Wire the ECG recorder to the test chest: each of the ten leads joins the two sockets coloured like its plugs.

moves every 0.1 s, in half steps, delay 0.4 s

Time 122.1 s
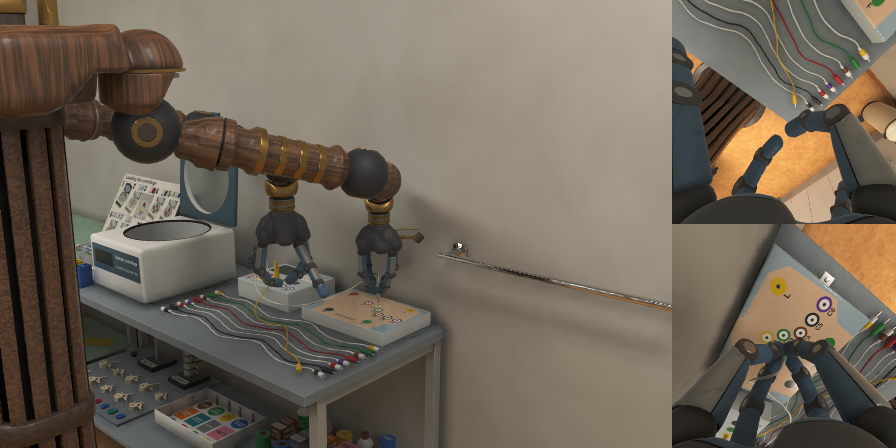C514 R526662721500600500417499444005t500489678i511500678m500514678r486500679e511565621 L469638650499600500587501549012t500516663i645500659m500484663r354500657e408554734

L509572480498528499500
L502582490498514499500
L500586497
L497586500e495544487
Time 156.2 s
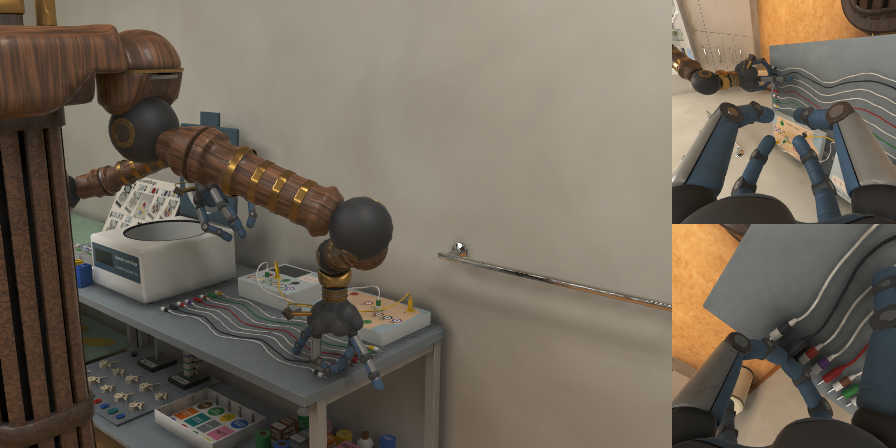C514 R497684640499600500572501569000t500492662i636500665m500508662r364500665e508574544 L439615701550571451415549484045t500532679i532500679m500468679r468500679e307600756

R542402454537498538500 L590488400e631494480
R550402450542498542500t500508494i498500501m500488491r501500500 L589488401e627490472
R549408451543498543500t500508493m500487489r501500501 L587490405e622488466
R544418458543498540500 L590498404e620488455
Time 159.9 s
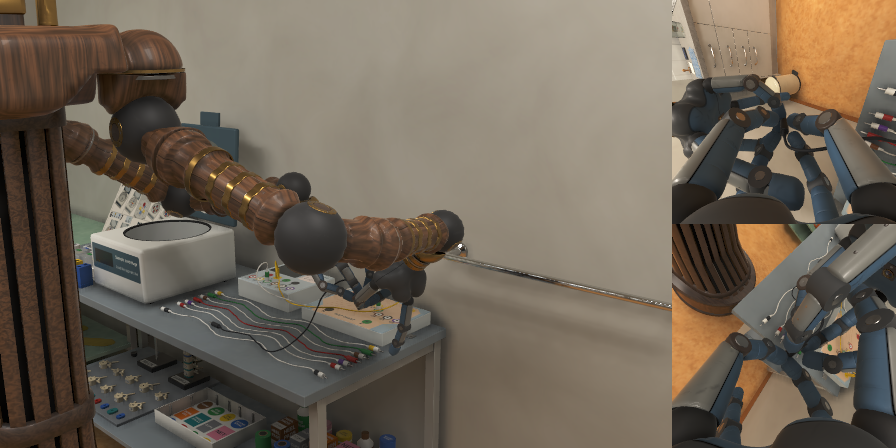C514 R514638624449571549569501572000t500492663i616500677m500508663r384500677e487569508 L509632628551571451415550484018t500518679i522500679m500481680r480500679e392598727

Li495500500m500501499r501500499
Li494500500r501500499
Lt500493496i489500493m500513493r512500493
Lt500479488i471500479m500532479r532500479
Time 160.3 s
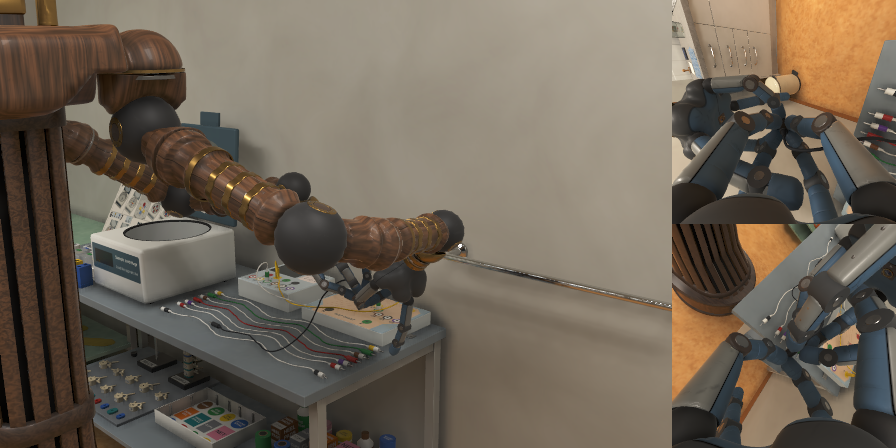C514 R514638624448571549569501572000t500492663i616500677m500508663r384500677e487569508 L509632628551571451415550484011t500517679i517500679m500486680r486500680e392598727

Lt500473482i462500469m500541469r541500469
Li463500471m500539470r539499470
Rt500513488m500479480r501500500 Lm500538470
Rt500505496m500492494r501500500
Rt500499500m500501500r499500500 Lr538500470
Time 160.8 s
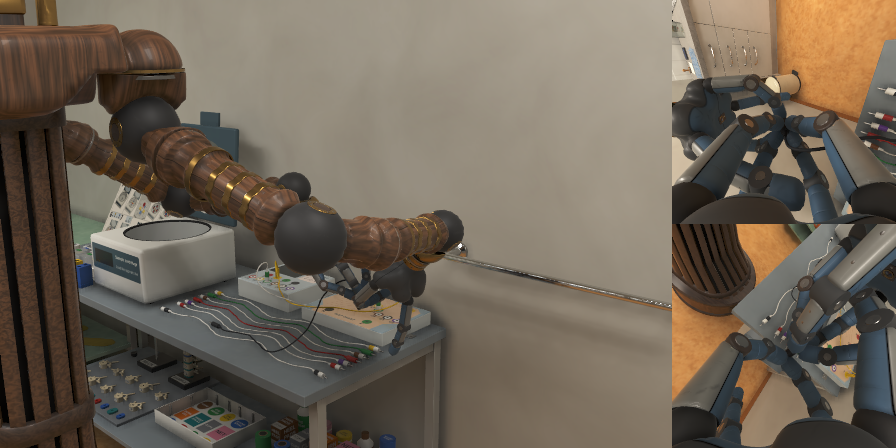C514 R514638624449571548569501572000t500492663i616500677m500508663r384500677e487569508 L509632628551571451415550484006t500515678i513500678m500489678r488500678e392598727

Rr499500500
Rt500498500m500503500 L497498500
Rt500497500m500503500
Rt500494500i505500497m500506500r495500497
Ri516500491m500506500r483500490
Rt500496500i520500488r483500490
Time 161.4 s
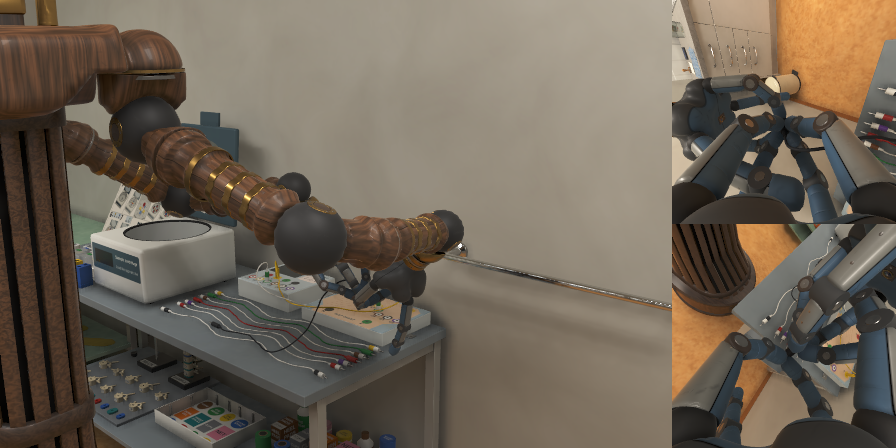C514 R514638624449571549569501572000t500491663i616500677m500509663r383500677e487569508 L509632628551571451415550484006t500515678i513500678m500489678r488500678e392598727

Ri519500488r484500490
Ri515500490r487500491
Ri506500496r489500492
Ri507500495r493500494 Lt500473481i462499469m500540467r540501468
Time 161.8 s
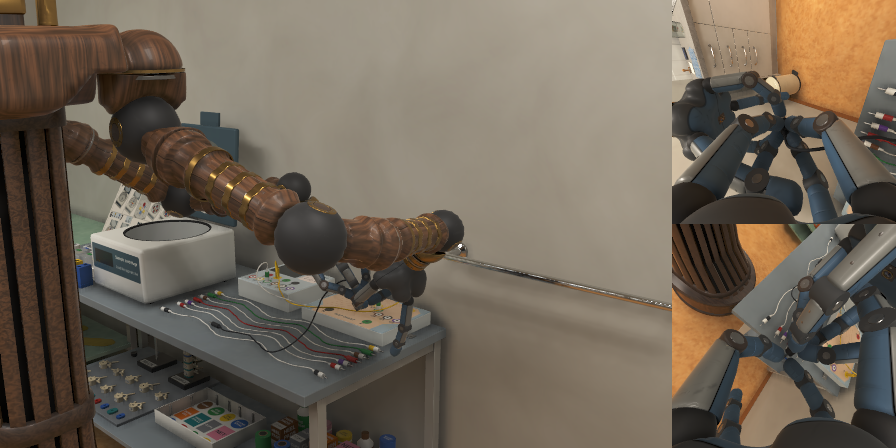C514 R514638624449571549569501572010t500485663i626500672m500515662r373500671e487569508 L509632628551571451415550484006t500515678i513500678m500489678r488500678e392598727

R498498499i508500494 Lt500470478i458499464m500544461r544501462
R500500497i512500490r498500498 Lt500467474i454500458m500548455r548500456
R505504493i512500489 Lt500466472i453500455m500549452r549500453
R512506486i512500488 L494500501t500466473i453500456
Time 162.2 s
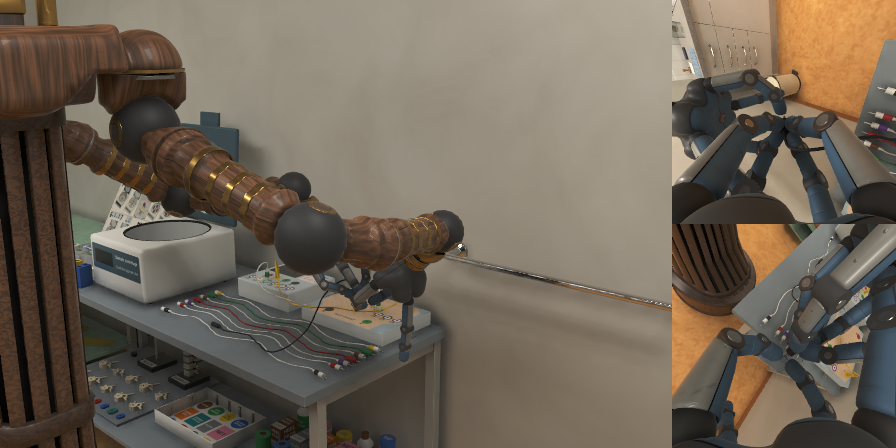C514 R514639624449571548569501572012t500484663i638500664m500516663r356500660e487569508 L509631629551571451415550484006t500515678i513500678m500489678r488500678e392598727

R519498479i509500492 L485500511r549501454
R525486471i504500496 L474500523498498499500t500470478i458500464m501545460r544501461
R533474464i497500503 L461500546499494502500t501475483i464500472m501539468r538501470e462510530
R534470463i495500505 L451500566500490507500t501476484i465500473m501539469e452508540
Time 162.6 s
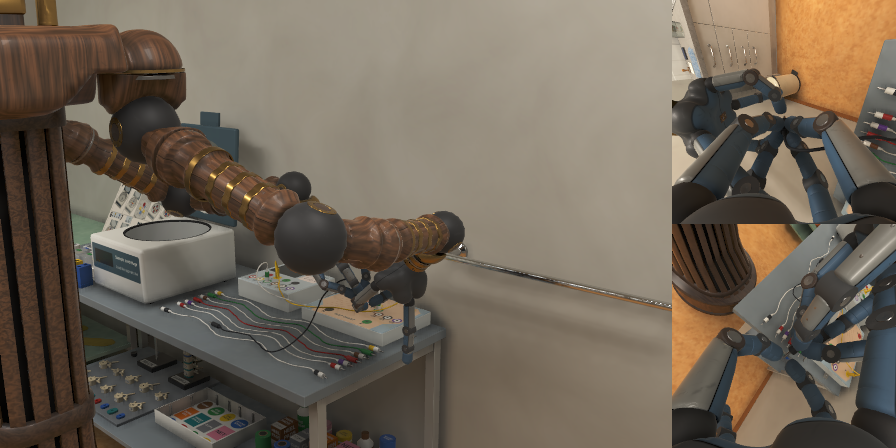C514 R515640623449571548569501572012t500484663i645500659m500516663r354500657e487570508 L509631629551571451415550484005t500514677i513500678m500489678r488500678e392598727

R517478475495502494500 L451502590499482512500t501474482i462500470m501541466r540501468e448508542
R491492496486504488500 L457502607500472517500t501470478i458500464m501545460r544501462e448506539
R453506525474506477500 L460504619501464523500t501467475i455500459m501548455r547501456e453500535
R422518548463506469500 L463506626499458526500t501466473i453500456m501550451r549501453e460494533
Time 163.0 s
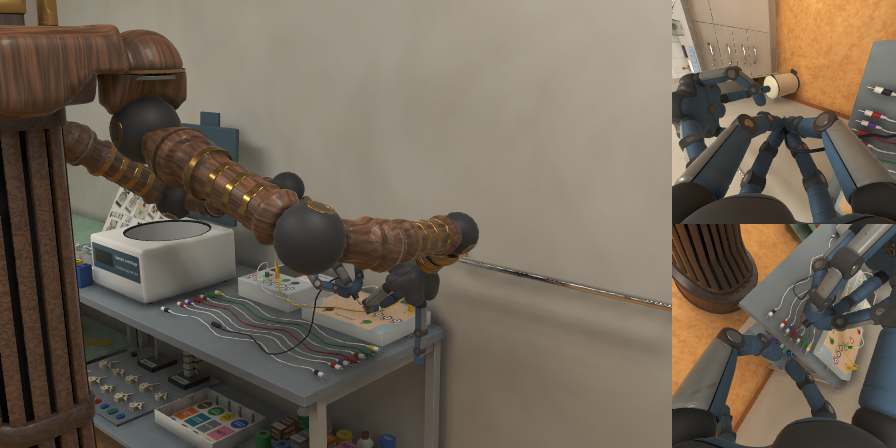C514 R522636616449571549569501572012t500484663i649500654m500516663r354500657e487567507 L503632636552571452415549481006t500515677i513500678m500489678r488500678e383601733

R412524555461508465500 L468506619500460524500t501466473e468490529
R415524555464508467500 L471504607501466523500t501466473i453500457e477488526
R418528550466508469500e566458573 L473504601499466522500e481486523
R422542548467508470500e568502592 L475504605501464523500e481484523
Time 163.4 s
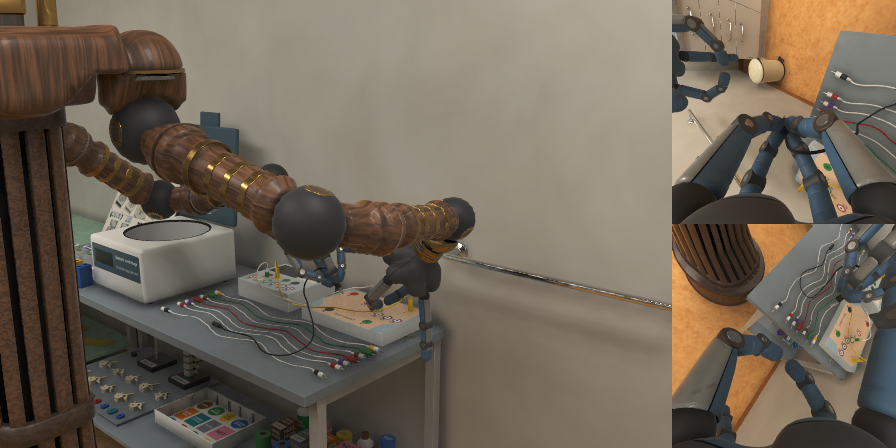C514 R518637617460583539572502570012t500484663i646500657m500516663r354500657e489556506 L494633660551578464416537461006t500515677i513500678m500490678r488500678e371602741

R426554546469508471500e561554604 L472504610501464523500e482482522
R443570536477506477500 L468506619501460523500e481480523
R461582524486504485500 L467506631502456526500t501469477i457500463m501546458r545501460e486478524
R478586511493502493500 L464504634500456527500t501466473i453500457m501550451r549501453e491474523
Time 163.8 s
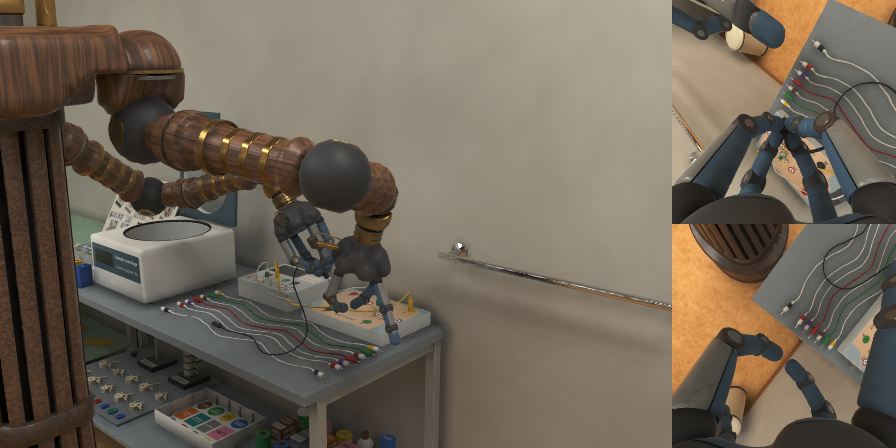C514 R500644628484598515576502565012t500484663i646500657m500516663r354500657e502547521 L488635684546585476425523439005t500514677i513500678m500490678r488500678e364600747

R492586501497500498500 L464506634500456527500t501466473e494470523
R497572498 L466506635500456527500t501466473e499466522
R497556498 L466506635500456527500t501466473e506466519
R497536500 L464506634500456527500i452500454m500549452r549500453e512464518
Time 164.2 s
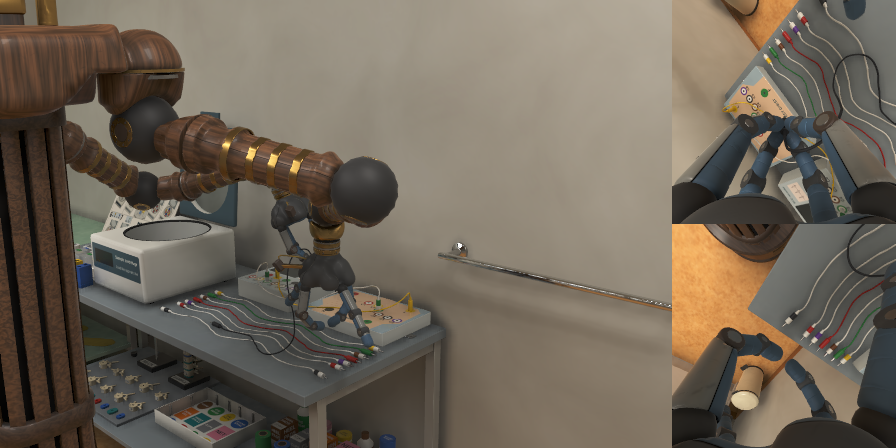C514 R490661635499600501579500561012t500484663i646500657m500516663r354500657e509562537 L481637711535593488444511418006t500515677i513500678m500490678r488500678e359596752

R497516500 L467506631502456526500e517464514
R499504502 L470512616501462523500e520468509
L475522595502470518500e522476503
L482538563504478512500e520492497
